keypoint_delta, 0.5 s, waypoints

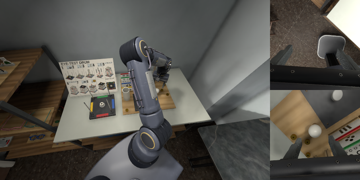R 186 618 532, 1 100 0, -93 1 38, 66. L -548 427 36, 0 100 0, 74 0 67, 110. Base. Head -42 52. Camera 1601, 0 79 62, 100 0 0

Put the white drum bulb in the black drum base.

R499572499501499500501500500 L500500500 B500500500
